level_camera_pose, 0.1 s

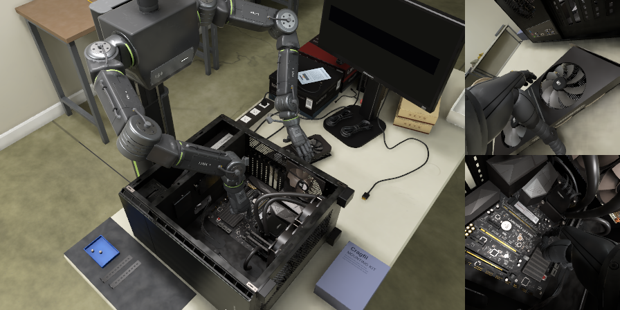R -18 1094 783, -34 90 27, 61 43 -66, 0, tips 27 66 80, 24 92 102, 5 33 54, -8 31 49, -18 32 46. L 209 1137 1066, 0 100 0, -45 0 89, 81, tips 12 29 91, 17 -107 92, 3 -108 93, -11 -109 89, -25 -104 72. Base. Camera 1169, -2 73 68, 100 2 0
R496773446466590527561543434000t500500500i500500500m500500500r500500500l500500500 L552784517500600500455500589081t500500500i500500500m500500500r500500500l500500500 B500500500

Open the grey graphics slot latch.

R495775446465590527561544434000i501500500 L552785516500600500455500589081i500500499
